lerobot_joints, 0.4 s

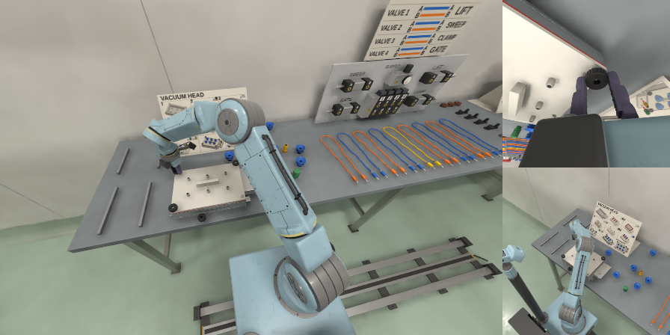R joints -18 49 37 79 -50 73 -97, 530 373 81, 0 1 -100, 70 72 0, 29. Torso joints 499. Base. Camera 16 168 624, 65 -14 -75, -21 -98 0
{"j1.pos": -17.9, "j2.pos": 48.6, "j3.pos": 36.8, "j4.pos": 79.4, "j5.pos": -50.4, "j6.pos": 72.9, "j7.pos": -96.8, "grip.pos": 40, "t1.pos": 498.6, "forward.pos": 0.0, "left.pos": 0.0, "turn_left.pos": 0.0}

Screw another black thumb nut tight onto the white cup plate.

{"j1.pos": -24.2, "j2.pos": 46.8, "j3.pos": 27.0, "j4.pos": 78.3, "j5.pos": -41.6, "j6.pos": 71.0, "j7.pos": -52.0, "grip.pos": 29, "t1.pos": 498.4, "forward.pos": 0.0, "left.pos": 0.2, "turn_left.pos": 0.0}
